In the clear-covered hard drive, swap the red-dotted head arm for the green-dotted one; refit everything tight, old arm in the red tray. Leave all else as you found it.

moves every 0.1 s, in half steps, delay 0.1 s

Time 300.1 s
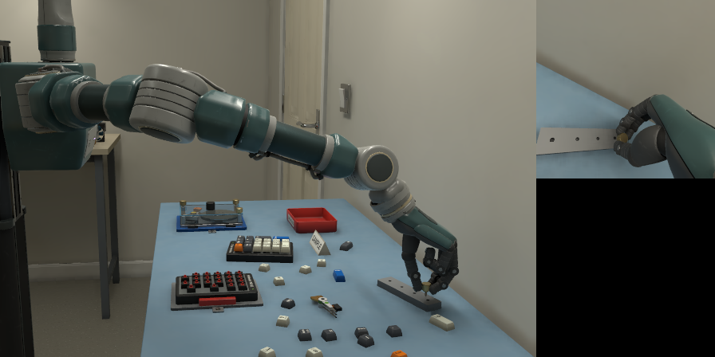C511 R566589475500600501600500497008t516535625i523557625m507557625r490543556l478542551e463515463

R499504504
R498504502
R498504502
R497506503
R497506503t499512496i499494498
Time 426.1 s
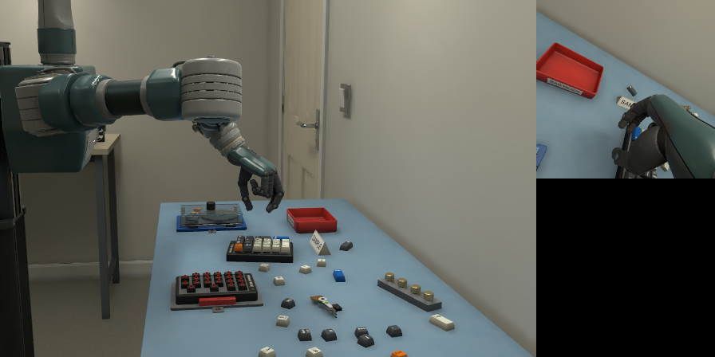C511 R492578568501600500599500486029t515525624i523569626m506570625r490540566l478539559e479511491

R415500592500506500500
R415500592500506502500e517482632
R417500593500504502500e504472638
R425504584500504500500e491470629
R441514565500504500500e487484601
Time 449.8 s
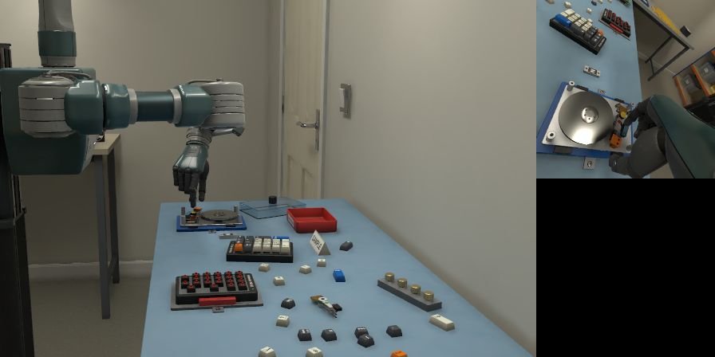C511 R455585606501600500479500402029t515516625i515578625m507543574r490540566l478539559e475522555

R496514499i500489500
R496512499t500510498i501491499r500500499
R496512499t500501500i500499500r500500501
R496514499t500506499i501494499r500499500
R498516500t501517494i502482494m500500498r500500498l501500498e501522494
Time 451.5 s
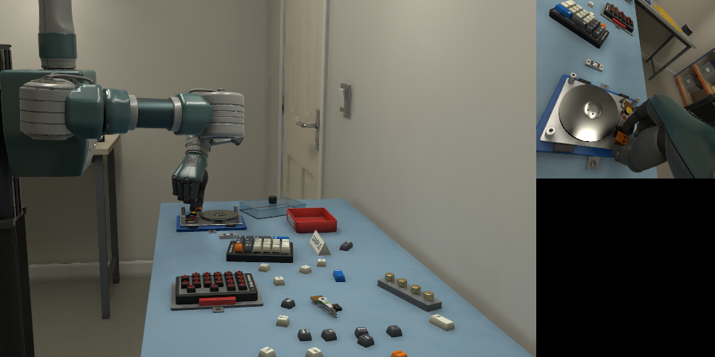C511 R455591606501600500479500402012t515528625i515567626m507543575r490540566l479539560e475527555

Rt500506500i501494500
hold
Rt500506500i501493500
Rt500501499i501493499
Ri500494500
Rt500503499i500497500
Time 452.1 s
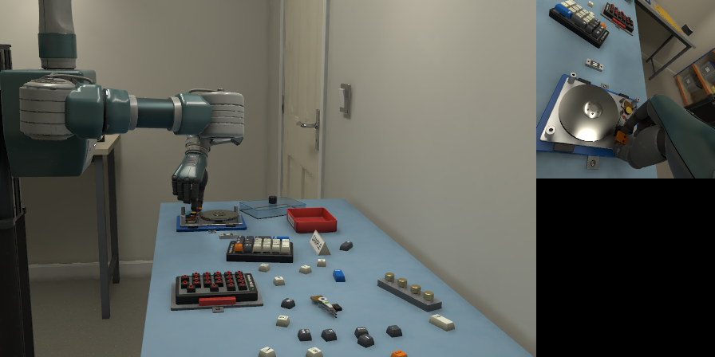C511 R455591606501600500479500402005t515531625i516559626m507543575r490540566l479539560e475527555

Rt500510498i501493498m500500499r500500499l500500499
Rt501517496i502488495m500500497r500500497l500500497
Rt502520494i503483493
Rm500500497r500500497l501500497
Rt501519493m500500497r500500497l501501498
Ri503483493m500500497r500500497l501501498
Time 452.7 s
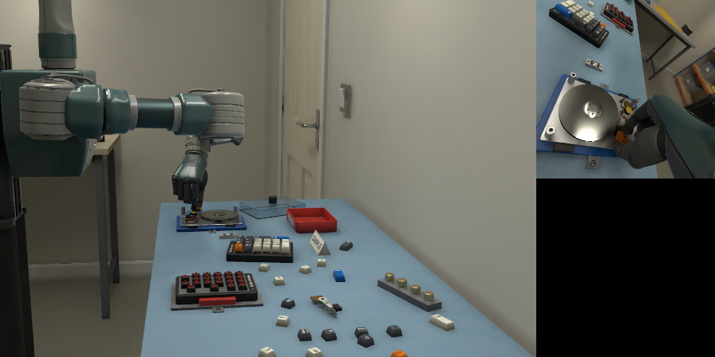C511 R455591606501600500479500402002t515533625i516558626m507544570r490540562l479540556e475527555

Rm500500497r500500497l500500498
Rm500500497r500500497l500500498
hold
R498496500m500500497r500501497l500501498
R498494500
R498488498t502519494m500500497l500501498
R498482498
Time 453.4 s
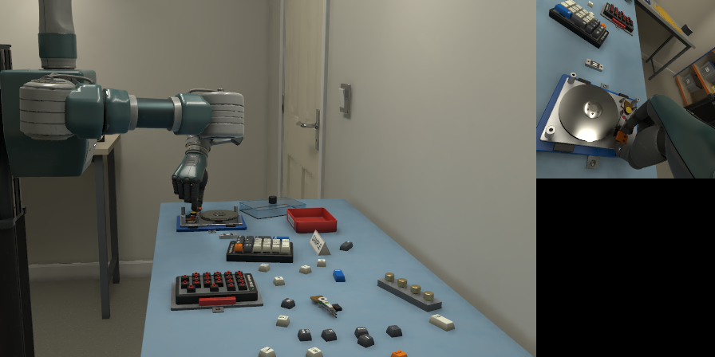C511 R455591606500600500479500402002t515534624i516558626m507544566r490540558l479541552e475527555

R498480500i503482493m500501498r499501499l500501499
R498482500
R498488500
R498494498r500502499
hold
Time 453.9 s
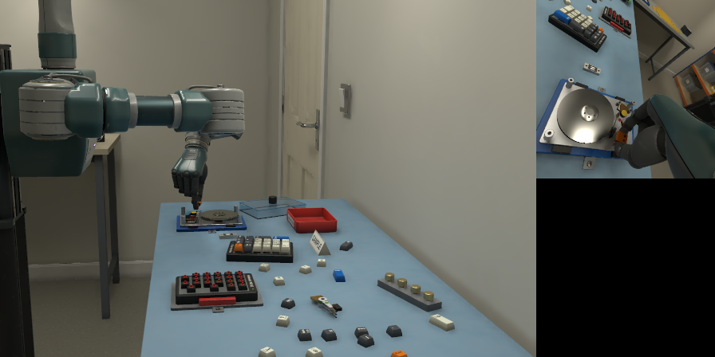C511 R455587606501600500479500402002t515534625i518558626m507545563r490541556l478542551e475525555

R498500500
hold
R500490498
R503468497
R521462486
R551472470t504518494e516472463
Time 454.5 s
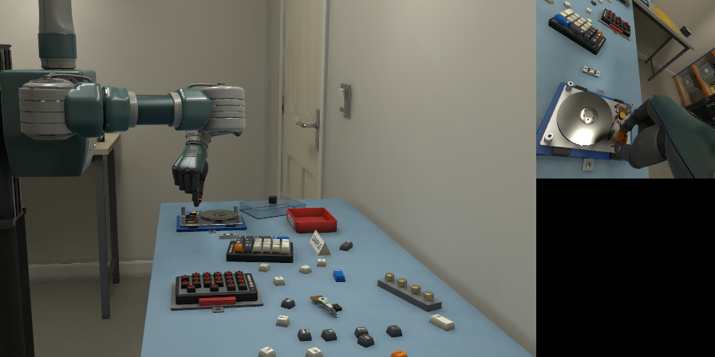C511 R456583606501600500480500402002t515534625i518558626m507545563r490543556l478542551e476522553

R575486457500500502500e521474449
R584494450e517478446
R584500450e515484448
R584500452e512484451
R584496452e508462461
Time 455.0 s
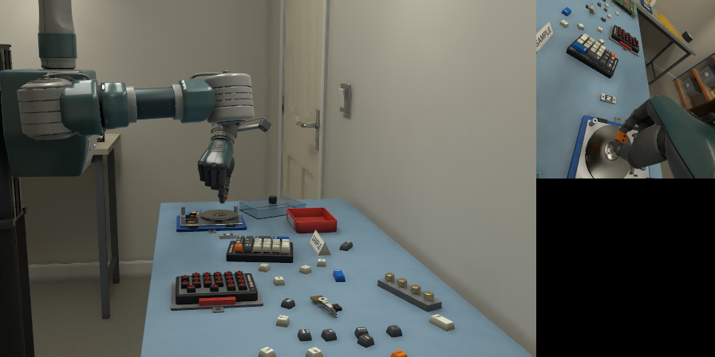C511 R475581595499600500479500402002t516534625i518558626m507545563r490543556l478542551e480518542

R584500450e500442469
R570518460e497454487
R546546475e498494502
R523560488
R507556495
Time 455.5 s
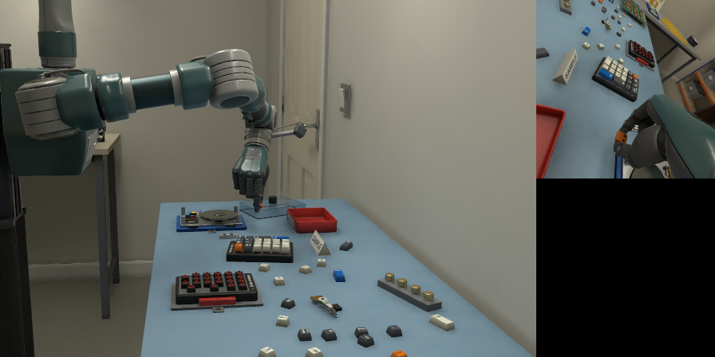C511 R495587583500600500479500402002t516534625i518558626m507545563r490543556l478542551e481511536

R500538500
R498524502
R496510501
R496504501
hold
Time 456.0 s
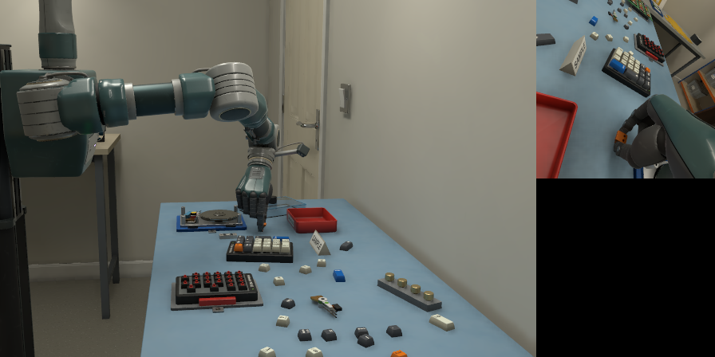C511 R496595583500600500480500402002t516534625i518558626m507545563r490543556l478542551e481514537

hold
hold
hold
hold
R500498502
hold
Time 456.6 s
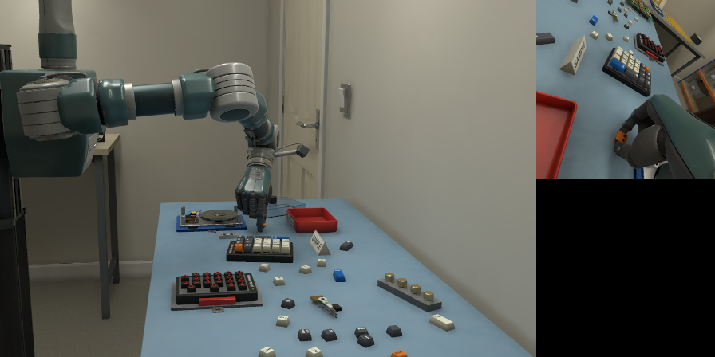C511 R496595583500600500480500402002t516534625i518558626m507545563r490543556l478542551e481514537

hold
Rt504518494
hold
Rt503514496i501486495
Rt500505499i500495499
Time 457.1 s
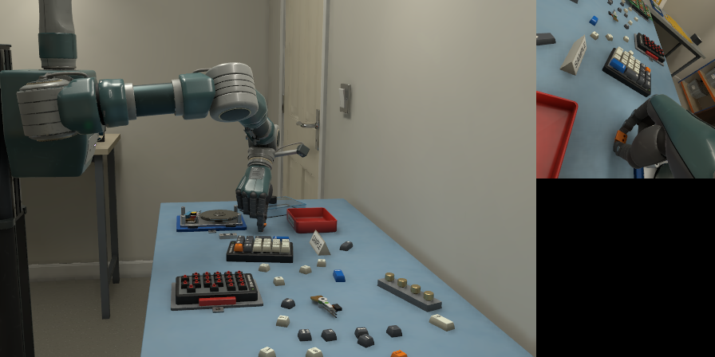C511 R496595583500600500480500402003t517534625i518558626m507545563r490543556l478542551e481514537

Rt499500500i500501500
Rt499499500
Rt499498500i500502500
Rt499498500i500502500
Rt500495499i500506499m500500502r500499501l500499501
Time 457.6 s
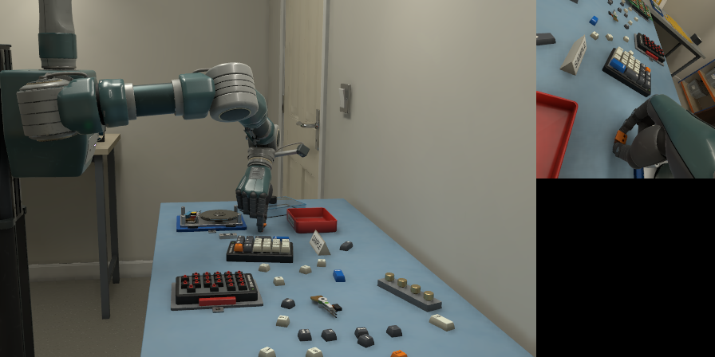C511 R496595583500600500480500402006t516531625i517561626m507545563r490543556l478542551e481514537

Rt499490499i499510499m500499505r500499502l500500503
Rt499486499i498514499m500498507r500498506l500499503
Rt499490500i498511500m500499507r500499504l501498506
Rm500500506
Rr500498503l500500503
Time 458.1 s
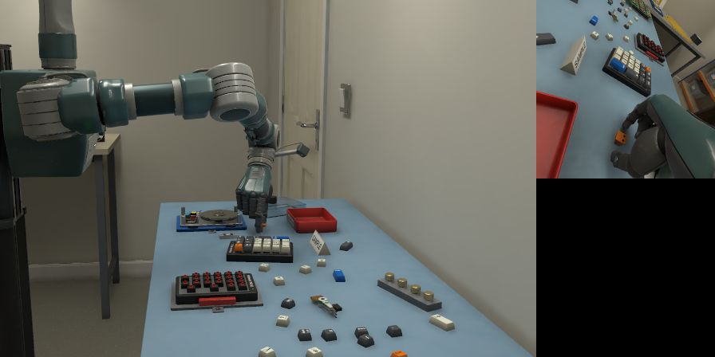C511 R496595583500600500480500402025t515519624i516574625m507543570r490541560l478540555e481514537

Rr500498503l500500502
Rr500499503
Rr500500502
R498496502l501500501
R498490502r500501501
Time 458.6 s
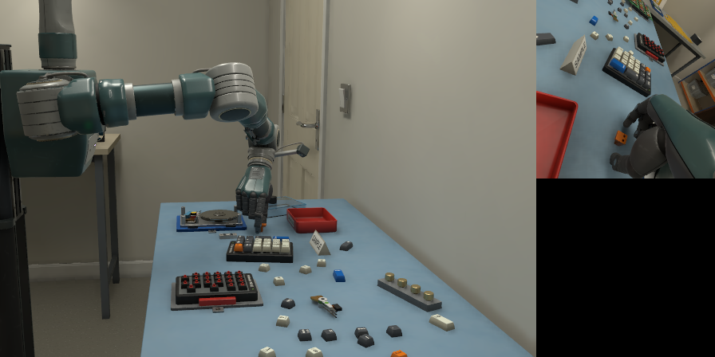C511 R496595583500600500480500402027t515517624i515576625m507544574r490539564l478539559e481514537

R496472501r500501501
R492454500r500501501
R472442508501500496500
R445442517499500494500
R412464528498500491500e495492513
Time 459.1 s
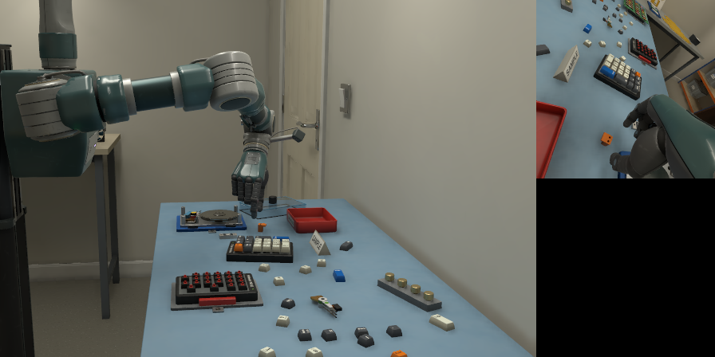C511 R492584585502600500480501402027t515517624i515576625m507544574r490540566l479540559e480509535

R390490536498500491500e502542521
R381502538498500491500e502568531
R383500539498500489500e492548547
R388500536498500491500
R399504532497500493500
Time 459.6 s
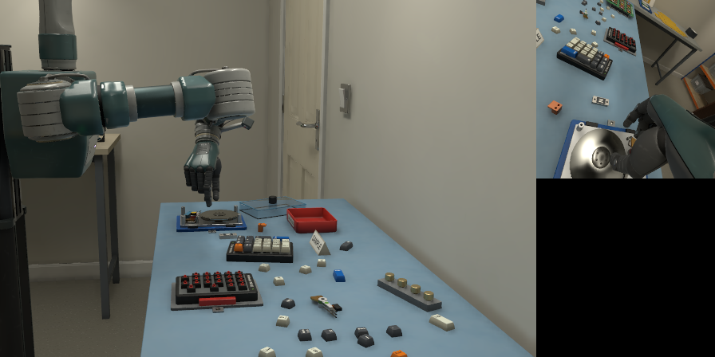C511 R460581595512599498480500402027t515517624i515576625m507544574r490540566l479540559e478516546

R430516522497500493500e485528544
R459524512e493546523
R483518505
hold
hold
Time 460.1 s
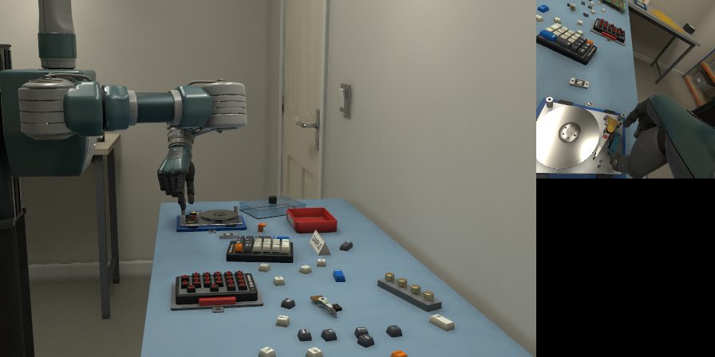C511 R450585598514599497480500402027t515517624i515576625m507544574r490540566l479540559e476522553

hold
R500512500498500500500
R500526500
R500530500498500502500e497530503
R498526500e498536500
R498522500e498532498
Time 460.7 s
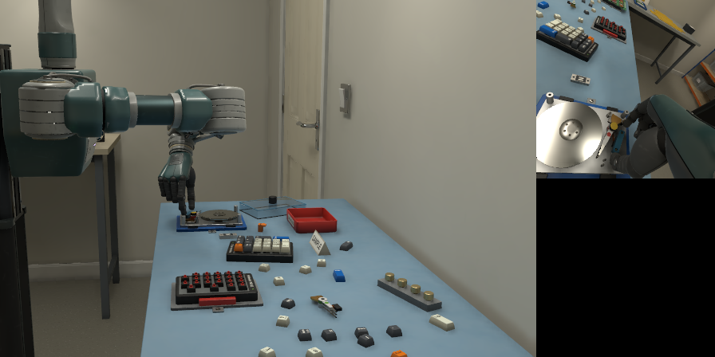C511 R450589598514599495480498402027t515517624i515575625m507544574r490540566l479540559e475526553

R498516498e501524496
Ri500504500e501514496
Rm499500501
hold
Ri500505500
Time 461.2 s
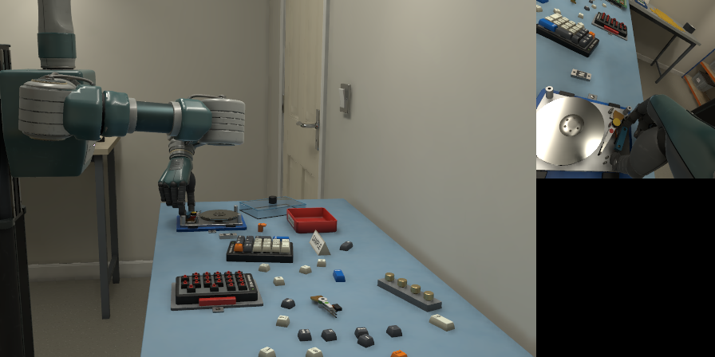C511 R450592598514599496480499402026t515518624i515574625m507544574r490540566l479540559e475531553

Rt500502500i500500501
Rt500505500i500497500
hold
Ri500495500
R498506498498500500500i500501500
hold
Rt500505500i500501500
Rt500505500
hold
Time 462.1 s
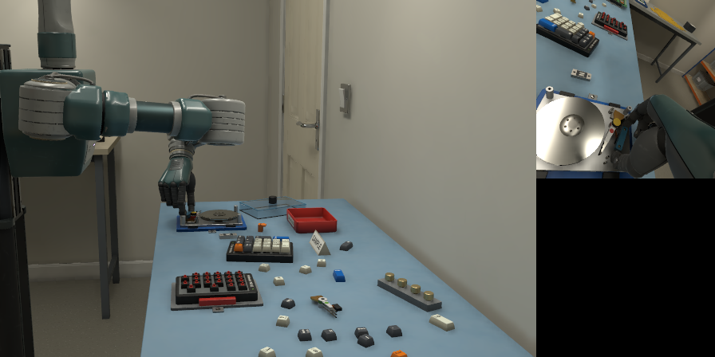C511 R450592598514599496479499402023t515520625i515574625m506543574r490540566l479540559e475531553

Rt500505500
Rt500506500
hold
Rt500507500
hold
Rt500507499
Rt500509499
hold
Rt500509498i500492499m500500499
Rt502525493i503477494m500500497r500500498l500500498
Rt504539484i505463486r500500497
Rt505542481i506461483m501500497l500500497
Rt505542481i505461483m501500497r500500497
